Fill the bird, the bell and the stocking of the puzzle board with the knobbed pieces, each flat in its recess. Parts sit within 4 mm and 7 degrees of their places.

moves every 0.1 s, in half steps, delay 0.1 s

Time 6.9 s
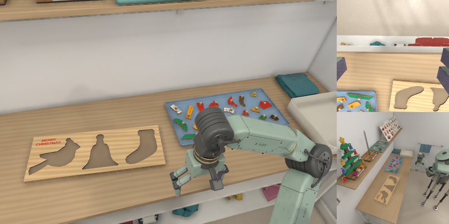C546 R528664340500600500404500473120e606647353

hold
B503500500
B511501500
B521502500
B532503500
B542504500
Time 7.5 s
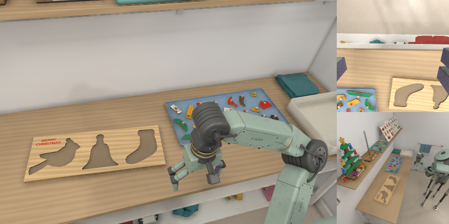C546 R526664347500600500404500473120e603647361

B550504499
B557505499
B562505499
B565506500
B568506500
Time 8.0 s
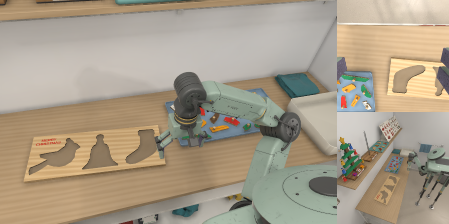C546 R515664377500600500404500473120e592647390

B566506499
B565505499
B561505499
B555505500
B550504500
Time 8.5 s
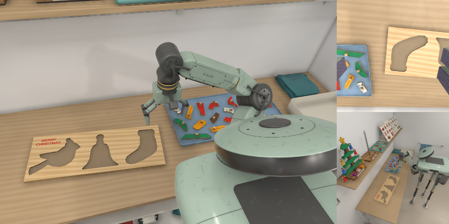C546 R503664409500600500404500473120e580647422

B540503500
B531503500
B521502500
B511501500
hold
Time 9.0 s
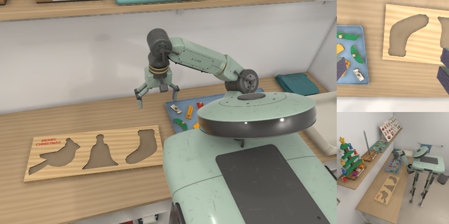C546 R497664424500600500404500473120e575647437

hold
hold
hold
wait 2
B499503499
B498509498
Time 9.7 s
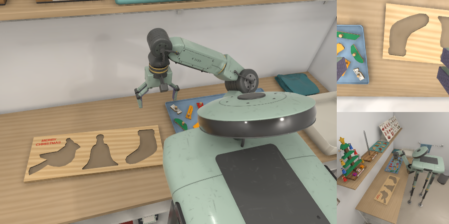C546 R497664423500600500404500473120e575647436

B497515497
B497515497
hold
hold
hold
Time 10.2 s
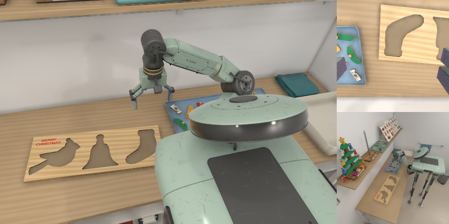C546 R493664421500600500403500474120e571647434

hold
hold
hold
R511508506500510500460
R523518517500524500460
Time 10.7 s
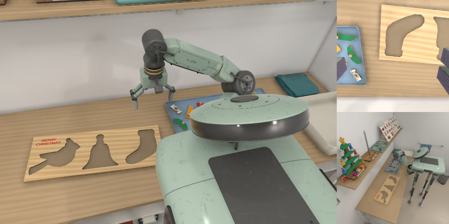C546 R494664421500600500403500475120e572647433

R542530530500540500460
R557540540500556500460
R569550548500570500460e588520455
R579558553500578500460e591520443
R584562556500582500460e589522438
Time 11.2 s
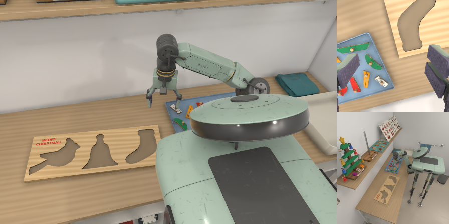C546 R508675431500600500403500524084e592652424

R584564559500584500460e578522437
R584564559500584500460e566528445
R581564556502580499460e556542461
R581566556502580499467e549540462
R583568558502582499500
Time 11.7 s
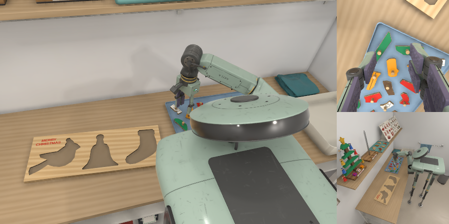C546 R531693447500600500448500586038e610662410

R580568557502580499500
R580570557500582500500
R580570557500582500500
R581572556502580499500
R579574556502578499500
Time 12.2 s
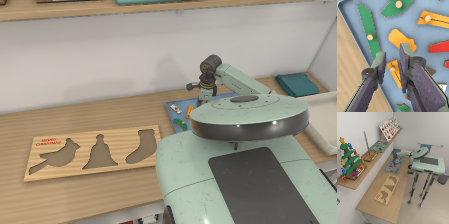C546 R556714464500600499531501595019e618666400

R572572551502572499500
R560562543502560499500
R543548534503544497500
R528534523502530499500
R515520514502516499500
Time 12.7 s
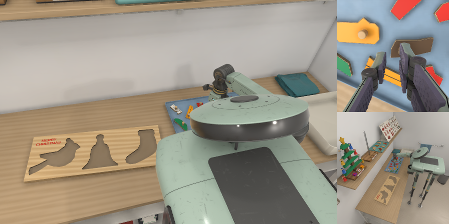C546 R570729474500600499572501569019e620670399

R505508506502506499500
R501502502
hold
hold
R498518501
R497534500
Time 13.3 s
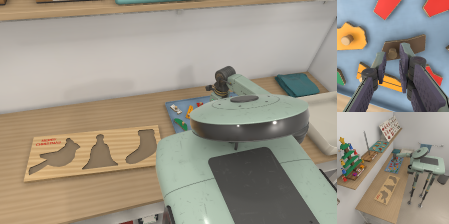C546 R571731475500600500575500566019e620670399

R499530498
R500516500
R500508500
hold
R500502500
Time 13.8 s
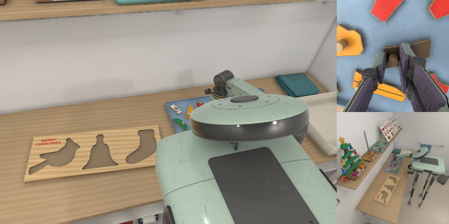C546 R571736475500600500575500566018e620672400

hold
R500502500500500500491
R500502500500500500491
R500502500500500500490
hold
R500498500
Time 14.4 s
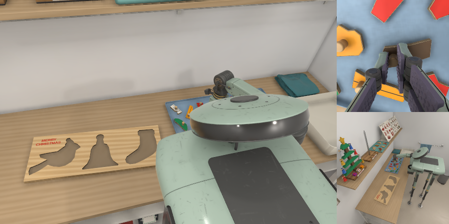C546 R571736475500600500575500566011e620672400

R500484500
R500466500
R496458498
R488462495e498496501
R471472488500502500500e501512510
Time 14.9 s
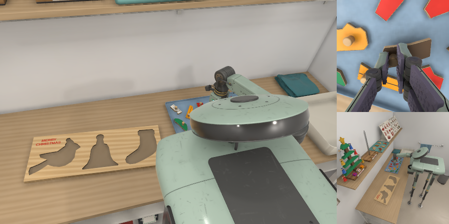C546 R570729475500600500575500566011e620670399

R453482480e496506514
R430490471500502500500
R409494463498504501500
R395498457498504501500e482502543
R388496455500504500500e477510555
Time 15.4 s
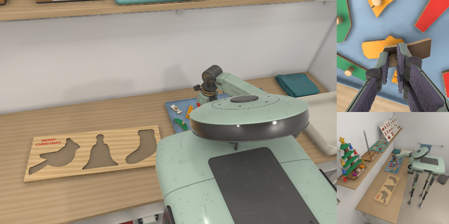C546 R549726466500600500577500564011e616669406

R384496453500504500500
R384496453498506501500e456496565
R387496453e450506573
R387498453500504503500e439496573
R383498452498504501500e428500579
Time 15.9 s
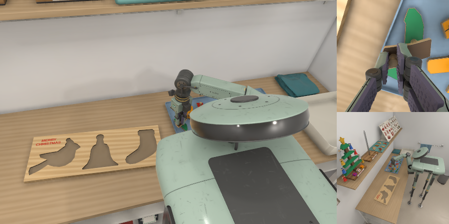C546 R518725453501600500580499561011e603668424

R384498453498506501500e417502578
R385498455e409504575
R387496453501504502500e399510573
R387498453501506502500e391500561
R384500453e382504556
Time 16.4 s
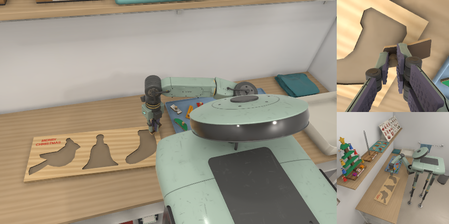C546 R483724439501600500583499556011e576668444

R385500455498504501500e377510548
R387500453498506501500e377502533
R384500453501506502500
R385500455501504502500e375504512
R388500455500504503500e376524508
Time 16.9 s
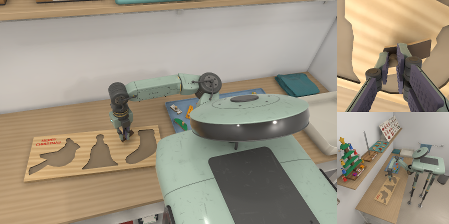C546 R455724427501600500585499553011e541668452

R387502456500504503500e378516495
R385502455501504502500e379502481
R385502455501504502500
R385504455501506502500
R387504456500506503500
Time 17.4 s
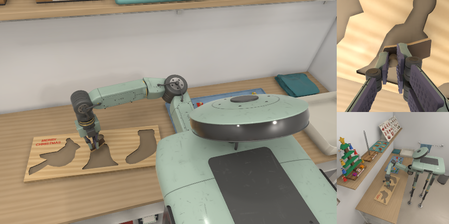C546 R424725414501600500587499549011e507670446

R385502457500504503500
R385502457501504502500
R385504457503504503500
R384504456501504504500
R392504459501504504500
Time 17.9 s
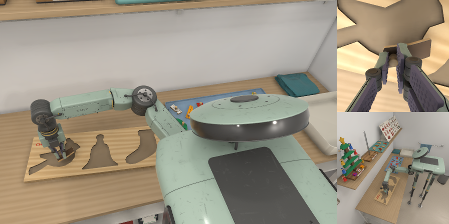C546 R390726400501600499589499545011e478674427

R400506463501504502500
R415508471501504502500
R433508479
R458508489501502504500
R476506497
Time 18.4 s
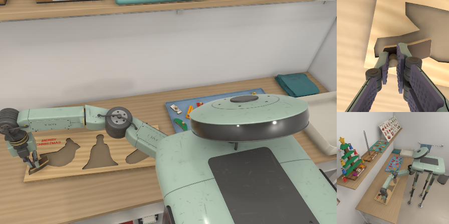C546 R373728393501600500590500543011e461679405

R490504504
hold
hold
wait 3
R500502500
R500508500
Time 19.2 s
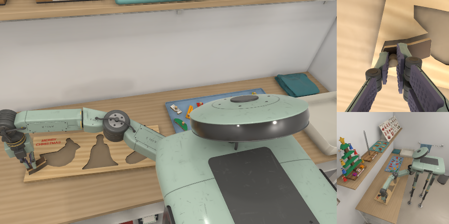C546 R372729393500600500590500543011e461679404

R500512500500502500500
R497512500
R497510500
R500510500
R500510500
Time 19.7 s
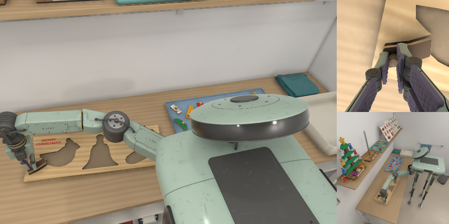C546 R371731393500600500591500542011e460681405

R500512500
R500512500
R500510500
R500508500
R500506500
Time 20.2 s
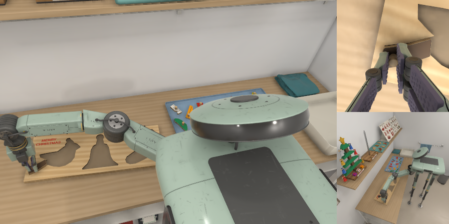C546 R371734393500600500591500542011e461682406

hold
hold
hold
R500500500500500500510
R500500500500500500508
hold
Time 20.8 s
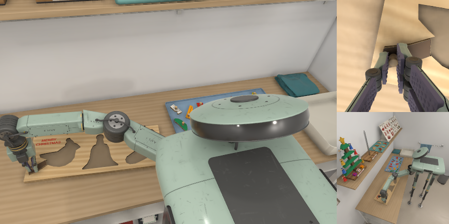C546 R371735393500600500591500542016e461682406

hold
R500492500
R500476500
R501466502
R507470502
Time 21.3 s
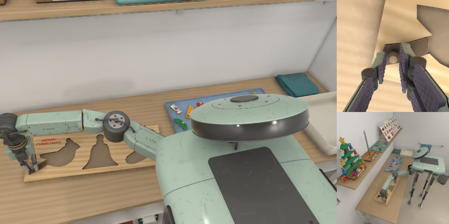C546 R371730393500600500591500542019e461680405

R519482507
R537492515
R558496523
R582496532
R601496539e587468596
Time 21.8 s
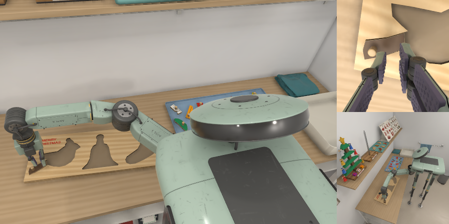C546 R384728398499600500591501542019e472675421

R613498544499498498500e596470591
R619496547
R619496547
R619496547
R622498547e610500558
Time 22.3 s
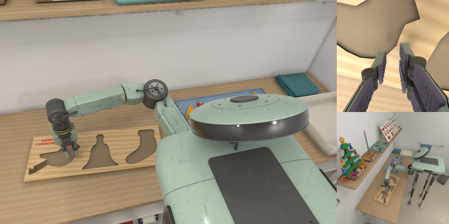C546 R416727410499600500590501543019e501668442

R618498546e607524555
R622498547e615526548
R620496549
R620496549500498497500
R622498547
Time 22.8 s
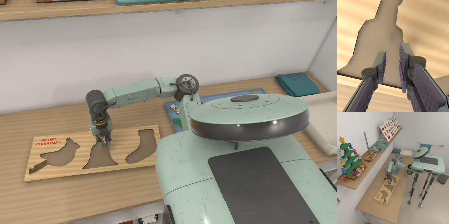C546 R448726423499600501590501543019e533672453

R620500546
R622498550
R617498548e630508478
R620500549
R619500547
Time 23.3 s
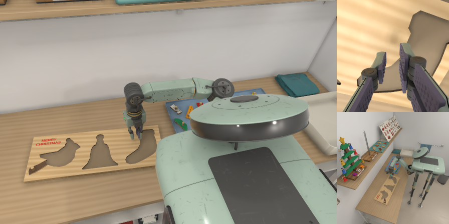C546 R480726435499600500590501544019e569675450

R620498549
R619498547499498498500
R620500549e608518432
R622502547e603494414
R618502546e589490411
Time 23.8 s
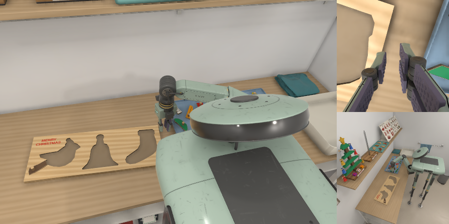C546 R513726448499600500590501544019e601680432

R617500548e575506418
R622500550e566494412
R619502547e555494417
R620502546e546502425
R620502549502498499500e534490430
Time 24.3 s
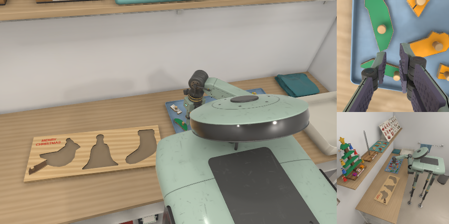C546 R545726460499600499590501544019e618680409

R620502549e525492441
R618502546e520506456
R619504547
R616504547
R620504549
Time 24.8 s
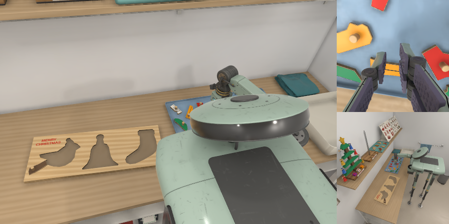C546 R578727473499600500589501545019e624682397

R616504547
R616504547
R609504545
R597506540500498497500
R574508533
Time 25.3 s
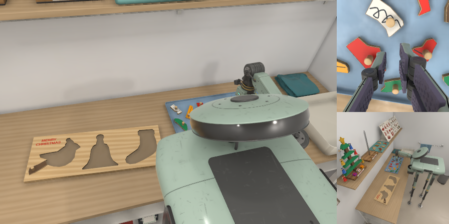C546 R609728485499600499589501546019e624684398

R551510524
R530512516
R514510509
R504506505
R501502502
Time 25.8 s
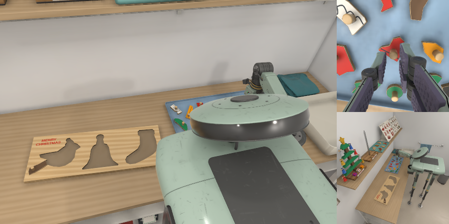C546 R617731488500600500589500546019e624685400

hold
hold
R500516500
R499532498
R499530498
R500518500
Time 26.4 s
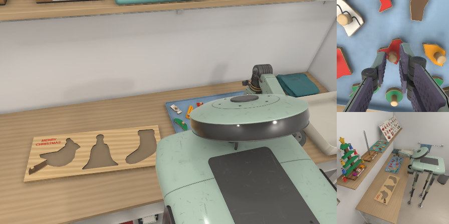C546 R617735488500600500589500546019e624688399

R500508500
hold
hold
R498502501500500500491
R498502501500500500491
R500502500500500500491
